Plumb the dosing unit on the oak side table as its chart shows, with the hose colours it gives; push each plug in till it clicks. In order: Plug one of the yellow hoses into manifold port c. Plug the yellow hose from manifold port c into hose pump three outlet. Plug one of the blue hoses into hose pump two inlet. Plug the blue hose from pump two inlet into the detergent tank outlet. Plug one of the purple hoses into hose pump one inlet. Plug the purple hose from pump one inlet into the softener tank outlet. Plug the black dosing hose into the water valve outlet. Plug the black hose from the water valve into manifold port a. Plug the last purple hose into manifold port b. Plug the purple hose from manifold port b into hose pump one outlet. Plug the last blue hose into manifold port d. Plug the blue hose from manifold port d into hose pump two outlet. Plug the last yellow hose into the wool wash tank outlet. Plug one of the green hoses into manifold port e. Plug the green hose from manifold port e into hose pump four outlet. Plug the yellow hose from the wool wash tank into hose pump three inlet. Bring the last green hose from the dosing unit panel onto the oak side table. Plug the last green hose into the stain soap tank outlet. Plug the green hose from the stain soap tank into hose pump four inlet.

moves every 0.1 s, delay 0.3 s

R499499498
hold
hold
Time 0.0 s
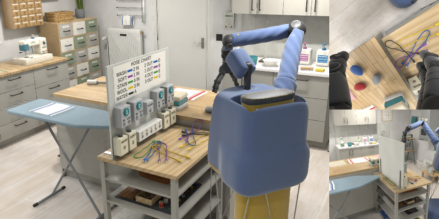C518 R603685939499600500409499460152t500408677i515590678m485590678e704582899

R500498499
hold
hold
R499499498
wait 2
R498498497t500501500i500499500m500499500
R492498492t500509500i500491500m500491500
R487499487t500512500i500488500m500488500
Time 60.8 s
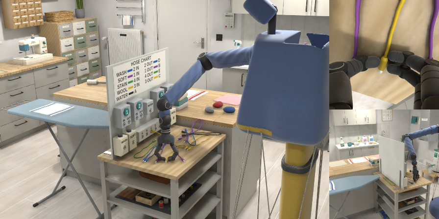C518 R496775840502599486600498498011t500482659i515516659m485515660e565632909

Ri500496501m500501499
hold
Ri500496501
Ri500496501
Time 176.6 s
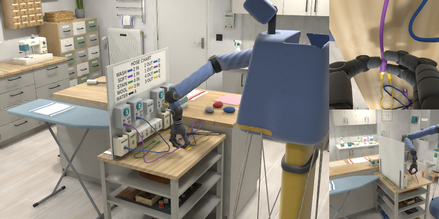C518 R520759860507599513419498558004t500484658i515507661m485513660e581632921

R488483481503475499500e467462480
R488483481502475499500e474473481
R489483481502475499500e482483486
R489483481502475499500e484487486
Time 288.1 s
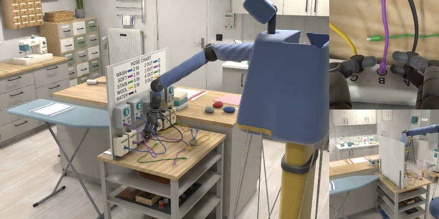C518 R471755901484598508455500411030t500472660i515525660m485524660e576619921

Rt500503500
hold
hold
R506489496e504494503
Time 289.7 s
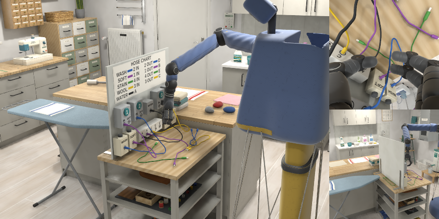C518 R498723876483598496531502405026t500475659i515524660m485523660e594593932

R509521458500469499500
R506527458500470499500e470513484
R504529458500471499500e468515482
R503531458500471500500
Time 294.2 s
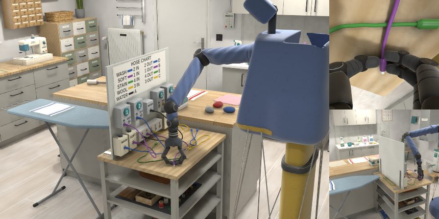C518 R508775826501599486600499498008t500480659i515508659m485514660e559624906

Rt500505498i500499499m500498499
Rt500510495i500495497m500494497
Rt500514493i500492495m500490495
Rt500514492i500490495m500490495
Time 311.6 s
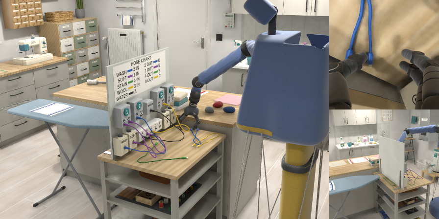C518 R535767963478597511403480486075t500451676i515548678m485548678e640618945

R488500498
hold
hold
R501500499500499501500t500501501i500499500m500499500
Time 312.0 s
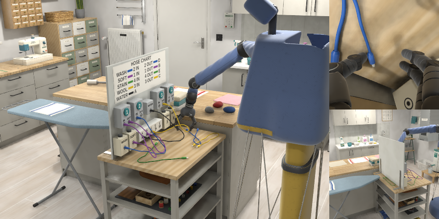C518 R528767962478597511403480486075t500450676i515548678m485548678e634619944

R502502499500498500500t500508493i500491488m500491488
R503504499501496499500t500512487i500488484m500488484
R503505499501495498500t500513483i500488484m500489484
R504503499501495498500t500511488i500490491m500490491
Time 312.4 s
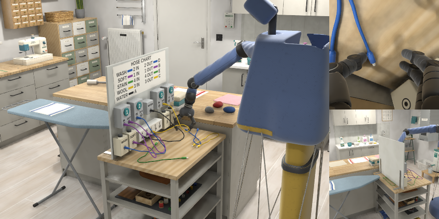C518 R528767962479597511403480485074t500451676i515547678m485547678e633619944

R505502499501495498500i500490497m500490497
R505502500501495497500i500494499m500490499
R504502500501495497500t500502500i500495500m500495500
R503502499501495497500t500504501i500496500m500497500
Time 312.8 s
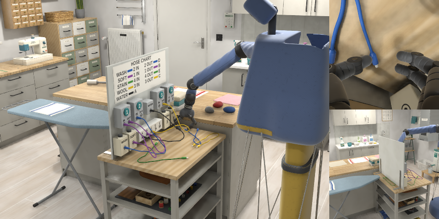C518 R529770962481598511404484478042t500467659i515531661m485532661e632619944

R504503498501496497500t500506501
R504502499501496497500t500504499i500499499m500498499
R505502499501495497500t500508496i500496497m500494497
R504501499501495498500t500500499i500498499m500498499
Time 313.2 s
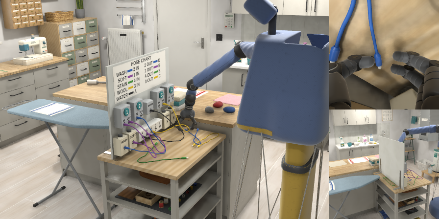C518 R530772963484598511405488471033t500470659i515526660m485525660e630619943

R504501499501495498500t500504499i500495499m500496499
R504501500501495497500t500498502i500502502m500503502
R504500499501495497500
R504499499501496497500i500503501m500503501
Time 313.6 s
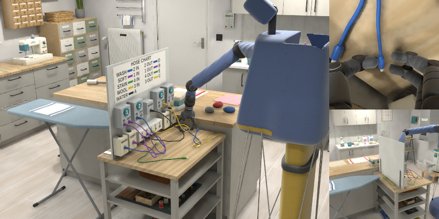C518 R532773963487599511407492464023t500476657i515522659m485521659e628619943

R504499499501496497500e496508498
R504500499501495497500e498511498
hold
hold
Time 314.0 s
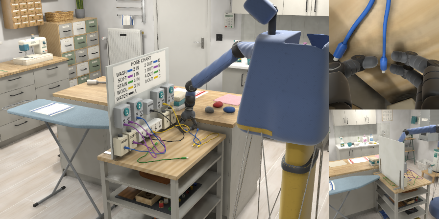C518 R534774963490599511409496458025t500475658i515523660m485523660e626619943

Ri500500501
hold
R500500498t500505500i500497501m500496500
R499501498i500496501m500495500
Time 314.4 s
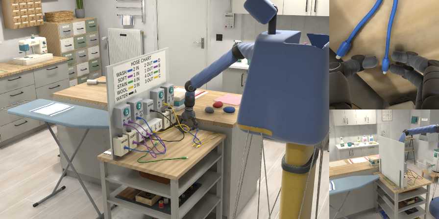C518 R535774963492599511411498454026t500475658i515523659m485523660e626621942

R498502497t500505500i500496501m500495500
Rt500503500i500496501m500495500
Rt500503500i500497501m500495500
Ri500497501m500495500
R501501499501500500500t500503500i500497502m500495500
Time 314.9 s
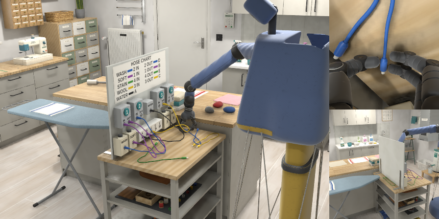C518 R534774962492599511411498454015t500480658i515519659m485518660e625621942

Rt500498500i500497502m500501500
Ri500497502m500501500
Ri500497501
Ri500497502
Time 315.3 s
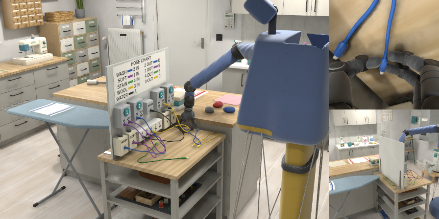C518 R534774962492599512411498454010t500482658i515515659m485515661e625621942

Ri500497502
R502501499i500497502
Ri500497502
Ri500497502
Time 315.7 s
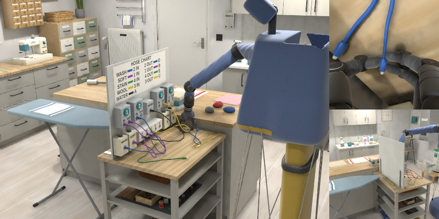C518 R533775962492599511411498454011t500480658i515511659m485516660e625621942

Ri500497501
Ri500496501
hold
hold
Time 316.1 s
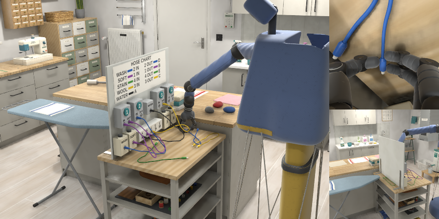C518 R533774962492599511411498454010t500480658i515509659m485516660e625621942

Rt500504499i500499500m500497499
Rt500509496i500496498m500493496
Rt500514494i500492496m500490495
Rt500514493i500491496m500490495
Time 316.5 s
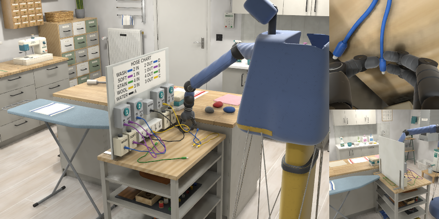C518 R533774962492599511411498454009t500479658i515507659m485515660e625621942

hold
Ri500490496m500490496
hold
Rm500490495
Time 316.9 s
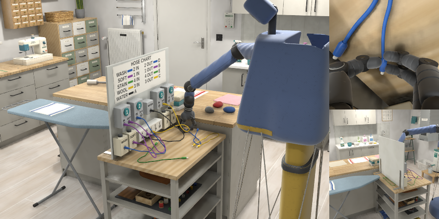C518 R534775962492599511411498454004t500484657i515508658m485513659e625621942

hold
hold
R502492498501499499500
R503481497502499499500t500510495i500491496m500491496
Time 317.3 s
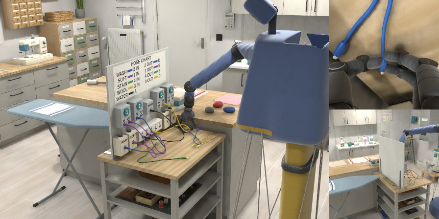C518 R534774962492599512411498454004t500484657i515508659m485513659e625621942

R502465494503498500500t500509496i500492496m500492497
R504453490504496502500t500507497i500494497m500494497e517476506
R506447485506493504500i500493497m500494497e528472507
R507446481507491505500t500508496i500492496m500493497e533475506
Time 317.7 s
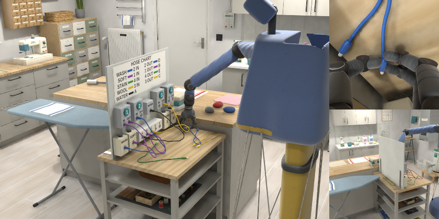C518 R534767962493599514412500453004t500484658i515508660m485513660e629617943

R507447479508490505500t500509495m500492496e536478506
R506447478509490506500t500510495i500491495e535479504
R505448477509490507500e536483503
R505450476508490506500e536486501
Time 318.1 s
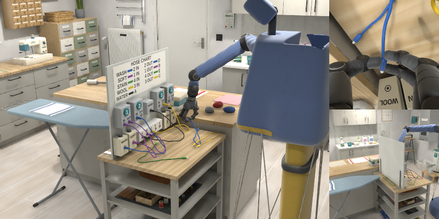C518 R537745954483596522418499442004t500484658i515508661m485513660e643605946

R505452476507490505500e531489500
R503453475506491505500e526487499
R502459474504493504500
R499459475503495503500
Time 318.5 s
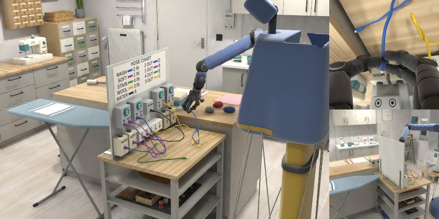C518 R539723945470591530428500431004t500484658i515508661m485513660e658598947

R498464475502496501500
R496465475501496501500
R496467475501496501500e500486499
R496468475501497501500
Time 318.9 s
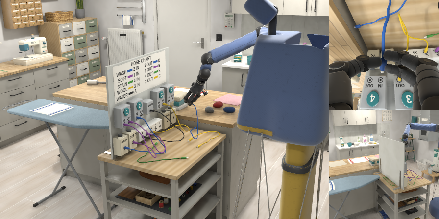C518 R539707935463587532434500425004t500484658i515508661m485513660e664594946

R496468474501497500500
R496469474501497500500
R496469475500497500500
R496469475500497500500
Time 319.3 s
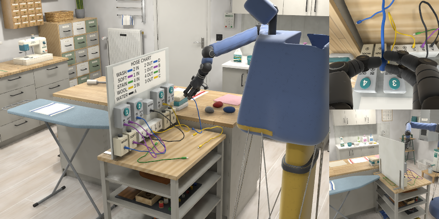C518 R537695926460586532438500422004t500484658i515508661m485513660e663589946

R496469475501497500500e494485499
R496469475501497501500e494484498
R497472478e495486498
R498477481500498500500e496490498
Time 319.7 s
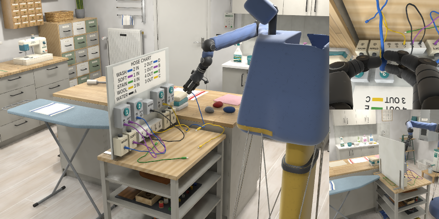C518 R536681914458585531442500418004t500484658i515508661m485513660e659581945

R498486489
hold
hold
hold
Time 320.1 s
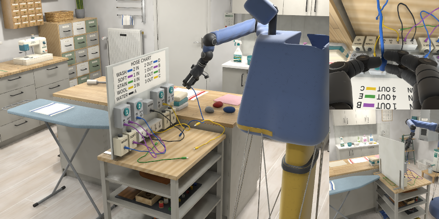C518 R534672907456585530444500417004t500484658i515508661m485513660e656576944

hold
hold
R500498497
R500498496
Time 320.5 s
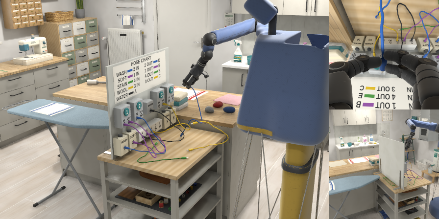C518 R534672907456585529444500417004t500484658i515508661m485513660e655576944

hold
hold
hold
hold
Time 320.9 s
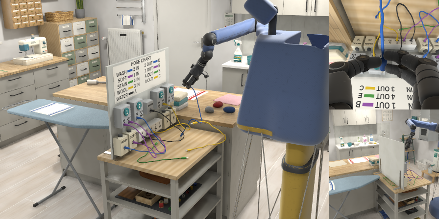C518 R534672907456585529444500417004t500484658i515508661m485513660e655576944

hold
hold
hold
hold
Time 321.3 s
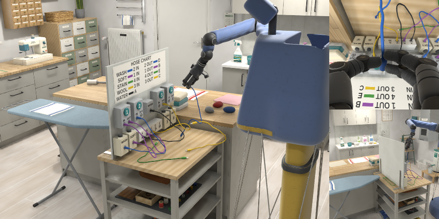C518 R534672907456585529444500417004t500484658i515508661m485513660e655576944

hold
hold
R499491496
R497483493
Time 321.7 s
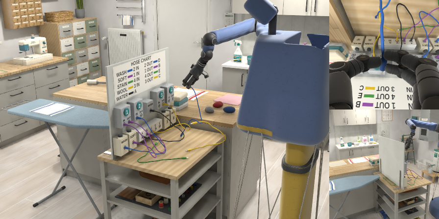C518 R534672907456585529444500417004t500484658i515508661m485513660e655576944

R495479491
R494478491
R494478492e496488497
R495479493e498487497
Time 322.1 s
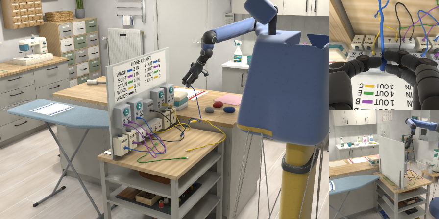C518 R533667905456585529444500417004t500484658i515508661m485513660e653573944

R495479493e499483496
R496482493e499479494
R498488495e502486496
hold
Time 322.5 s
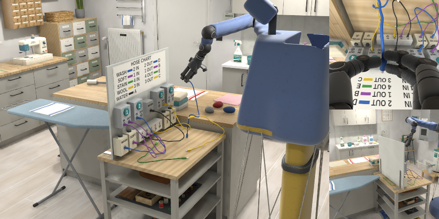C518 R531659903456585529444500417004t500484658i515508661m485513660e651568942

hold
hold
hold
hold
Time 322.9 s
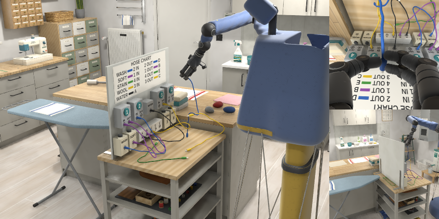C518 R530655902456585529444500417004t500484658i515508661m485513660e649561940

R500498497
hold
hold
hold
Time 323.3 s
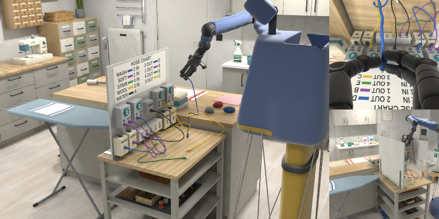C518 R530655902456585529444500417004t500484658i515508661m485513660e649561940

hold
hold
hold
hold
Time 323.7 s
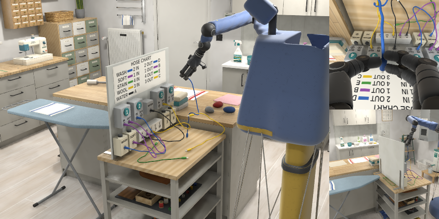C518 R530655902456585529444500417004t500484658i515508661m485513660e649561940

hold
hold
hold
hold
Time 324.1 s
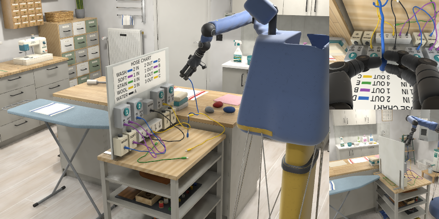C518 R530655902456585529444500417004t500484658i515508661m485513660e649561940

hold
hold
hold
R495506504500496499500
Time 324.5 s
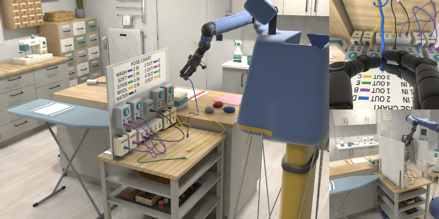C518 R530655902456585529444500417004t500484658i515508661m485513660e649561940

R489513510499492498500
R487517514499491498500
R487518515499490498500
R488518515499489499500
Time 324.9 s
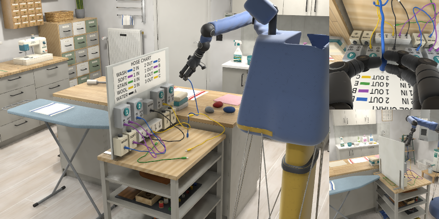C518 R527659904456586527449501414004t500484658i515508661m485513660e650564941

R490516514499487499500e516518504
R494513512499486499500
R498510510499486499500
R501507509500487500500
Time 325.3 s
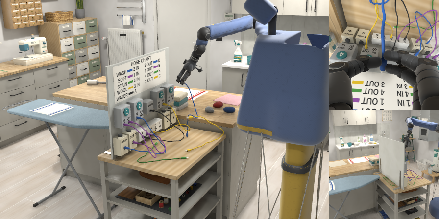C518 R522667911455587518464501407004t500484658i515508661m485513660e654571943

R503504508500487501500
R504504507500486500500
R504504507500486500500
R504503507500486500500
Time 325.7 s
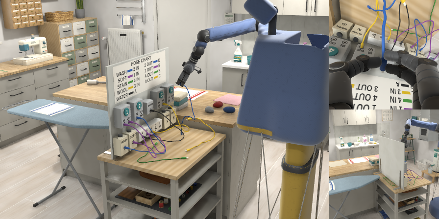C518 R522671915453588508483500401004t500484658i515508661m485513660e661577944

R505503507500486500500
R505504508500487500500e514506500
R505504507500487500500e511505500
R504503507500486500500e509505500
